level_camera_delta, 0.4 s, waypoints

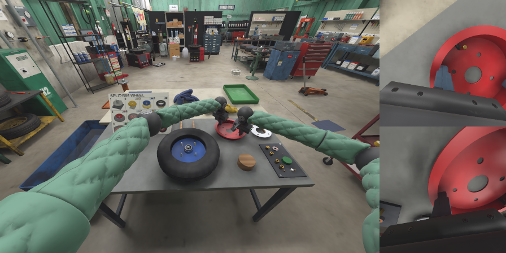R 361 620 662, 17 97 19, -70 -1 71, 0. L 241 619 789, 19 97 17, 70 -1 -72, 0. Base. Camera 1426, 0 64 77, 100 0 0

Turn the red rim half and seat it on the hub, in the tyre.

R504483498499500499501 L496482503501498501500 B500501500
